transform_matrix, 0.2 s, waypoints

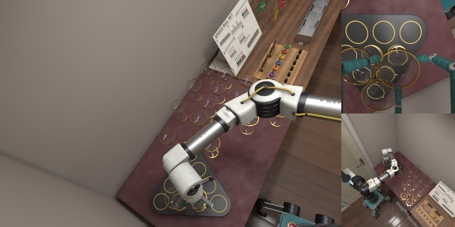R 553 64 145, 0 1 -100, -35 94 1, 82, tips 0 -47 199, 42 25 199, -41 24 199. Base. Camera 412 174 1069, 37 -41 -83, -90 -40 -20
matrix: -0.937 -0.348 -0.003 0.553 -0.348 0.937 0.006 0.064 0.001 0.007 -1.000 0.145; gripper: 0.082; thumb: 0.000 -0.047 0.199; index: 0.042 0.025 0.199; middle: -0.041 0.024 0.199
base: 0.000 0.000 0.000

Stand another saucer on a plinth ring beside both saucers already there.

matrix: -0.937 -0.350 -0.002 0.553 -0.350 0.937 0.006 0.063 0.000 0.006 -1.000 0.134; gripper: 0.068; thumb: 0.000 -0.031 0.196; index: 0.021 0.012 0.196; middle: -0.019 0.012 0.195
